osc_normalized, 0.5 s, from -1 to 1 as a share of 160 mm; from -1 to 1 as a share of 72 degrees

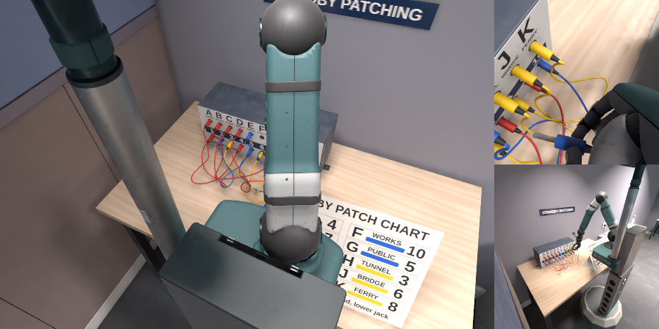R 399 191 171, 23 65 -73, -5 -74 -68, 3, tips 16 33 107, 18 56 110, 6 45 62. Base. Camera -233 -90 963, 56 33 -76, 46 -89 -5

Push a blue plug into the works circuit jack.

[0.175, 0.451, -0.135, 0.224, -0.179, -0.142, 1.00, 0.000, 0.000, 0.000, 0.000, 0.000, 0.000, 0.000, 0.000, 0.000, 0.000, 0.000, 0.000]
